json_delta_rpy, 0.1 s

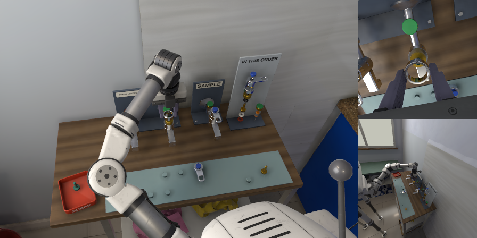R 761 -55 146, 0 -1 -100, -17 -99 1, 37. Base. Camera 115 164 924, 60 -24 -76, -34 -94 3

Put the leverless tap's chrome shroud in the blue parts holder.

{"arm": {"position": {"x": -15.3, "y": 14.6, "z": -5.1}, "grip": 0.00}}
